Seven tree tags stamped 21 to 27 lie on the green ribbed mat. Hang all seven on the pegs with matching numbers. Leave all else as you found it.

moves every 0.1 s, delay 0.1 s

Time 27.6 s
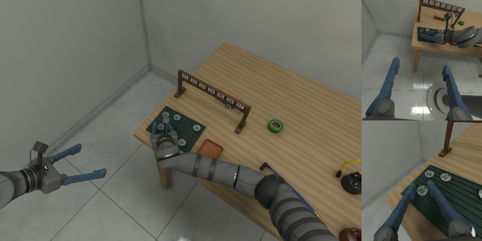C556 R478705385482553583598500522031e568664301 L427673328553562558576495435124e360589227

R510471499502499497500
R523469499506497490500e524490508
R536468499511495483500
R543472499515493477500
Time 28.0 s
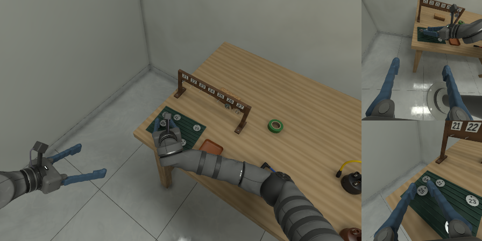C556 R485695385484549585597490524031e574661303 L427673328553562558576495435124e360589227

R545476500518491473500
R545481500520491471500
R545483500520491471500
R545486500520491471500
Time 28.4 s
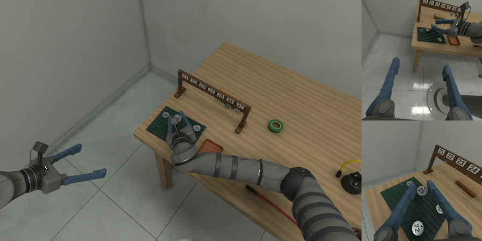C556 R499688385488535593585455528031e588657304 L427673328553562558576495435124e360589227

R545486501520490471500
R545488501520490471500
R545489502520490471500
R546490503520491471500e539472498
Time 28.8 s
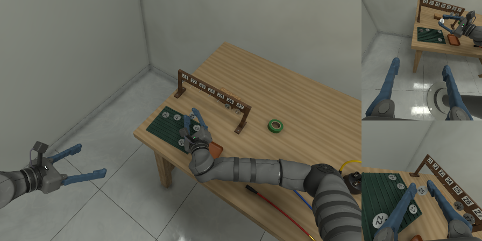C556 R514683385485517598562425522031e602650304 L427673328553562558576495435124e360589227

R547491504519491472500
R548492507517492476500
R548493510513494481500
R539495511508496487500
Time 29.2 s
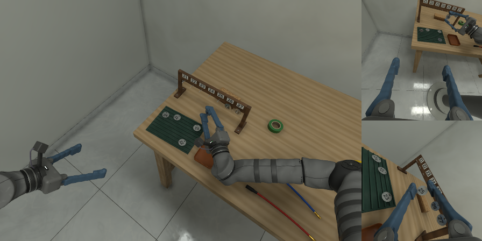C556 R530681387479502598536407510031e615641303 L427673328553562558576495435124e360589227

R528497511
R515499508
hold
hold
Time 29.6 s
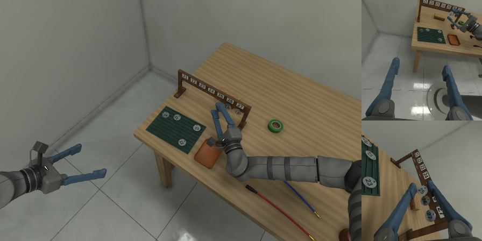C556 R537680390477500597530405507031e619637301 L427673328553562558576495435124e360589227

hold
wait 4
R498501501
R496501504501500500500
R494501506
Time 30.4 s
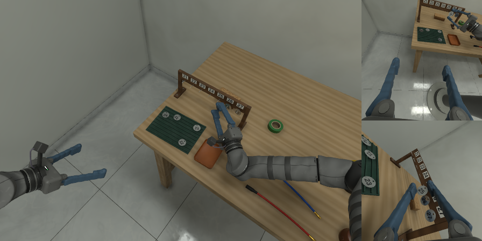C556 R537680391477500597530405507031e619637302 L427673328553562558576495435124e360589227

R493501508
R494502508
R495502507
R498502506
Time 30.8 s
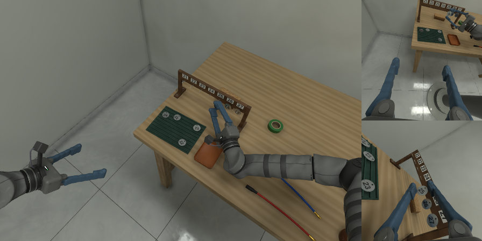C556 R535681393477499597530405506031e616638303 L427673328553562558576495435124e360589227

R499501505
R501501505
R503501505
R505501506
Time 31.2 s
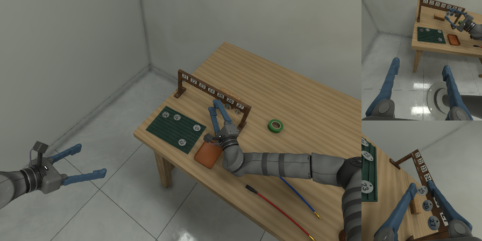C556 R535681395477499597530405506031e615638303 L427673328553562558576495435124e360589227

R505501507
R505501507
R504501506
R503501504
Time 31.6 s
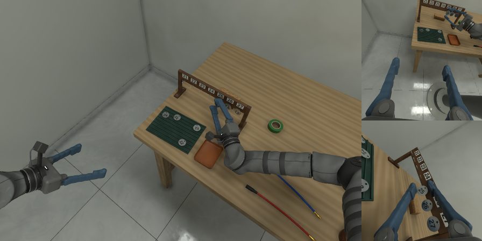C556 R536681397477499597530405506031e615637304 L427673328553562558576495435124e360589227

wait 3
R500500500500500500508
hold
hold
R500501500
hold
hold
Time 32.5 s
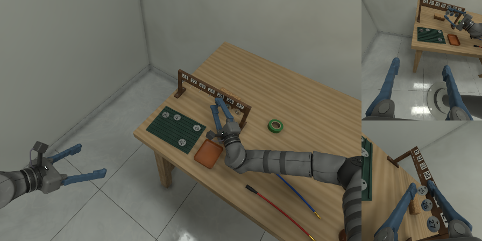C556 R537681398477499597530405506031e615637304 L427673328553562558576495435124e360589227

R500500500
hold
hold
hold
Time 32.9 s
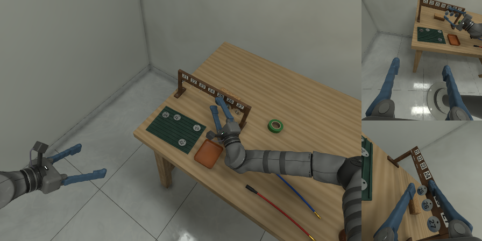C556 R537682398477499597530405506039e615637304 L427673328553562558576495435124e360589227

R500500500500500500515
hold
hold
hold
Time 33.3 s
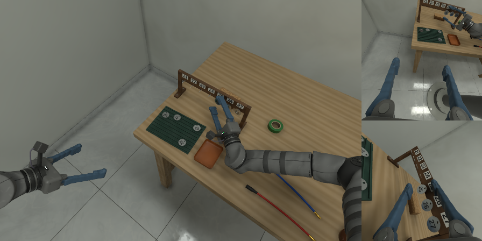C556 R537682398477499597530405506054e615637304 L427673328553562558576495435124e360589227

hold
R499500499
R498501497
R495501493
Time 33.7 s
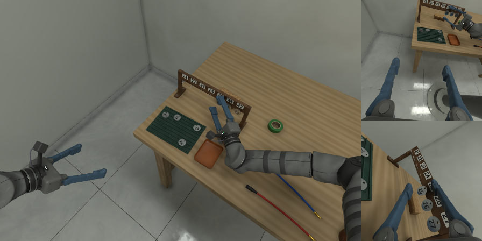C556 R537682397477499597530405506054e615638304 L427673328553562558576495435124e360589227

R491502490499500500497e497501501
R482502488499500501500e491504503
R472502488497501504494
R460504492492504512500
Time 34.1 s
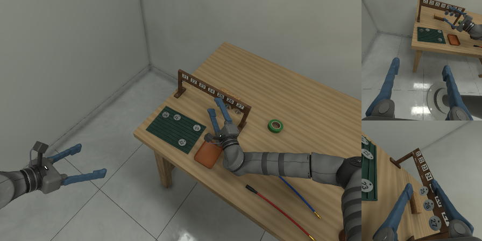C556 R533682394477500597531405507052e613639304 L427673328553562558576495435124e360589227

R452505497486507521497
R450507503481510528500
R452509505478511532497
R455510507477511533500
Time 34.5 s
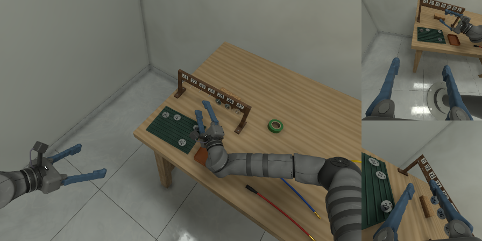C556 R518684394484511598553417518042e601647306 L427673328553562558576495435124e360589227

R456510508477511534497e459514506
R456511509477511534500
R457512509477511534500
R457514509476511534500
